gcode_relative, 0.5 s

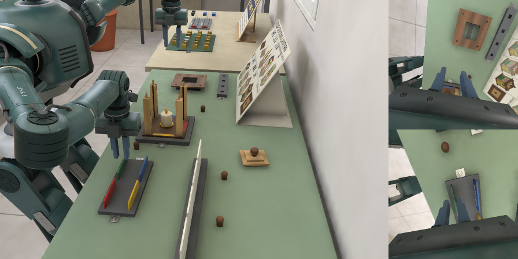R 281 -164 59, 0 1 -100, 100 0 0, 18. L 342 336 215, 0 0 -100, 100 1 0, 34. Base. Camera 564 -963 621, -9 86 -51, 99 11 1

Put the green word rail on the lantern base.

T1 G91 G1 X1.3 Y-0.2 Z-19.5
